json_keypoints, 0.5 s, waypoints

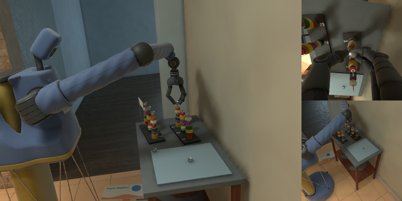R 816 212 200, 1 -1 -100, 100 6 1, 16, tips 0 -20 177, 15 17 178, -15 19 178. Base. Camera 556 -1370 736, 5 95 -31, 99 -8 -9
{"arm": {"points": [815.4, 213.6, 319.5, 798.6, 211.3, 199.4, 834.2, 213.3, 199.7], "thumb": [0.0, -20.2, 176.8], "index": [15.2, 16.7, 177.9], "middle": [-15.2, 19.3, 178.1]}, "base": [0.0, 0.0, 0.000]}

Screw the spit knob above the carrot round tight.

{"arm": {"points": [816.4, 209.7, 318.2, 801.5, 189.6, 198.2, 832.3, 228.3, 198.1], "thumb": [0.0, -26.6, 176.8], "index": [15.2, 26.4, 178.0], "middle": [-15.2, 24.9, 178.0]}}
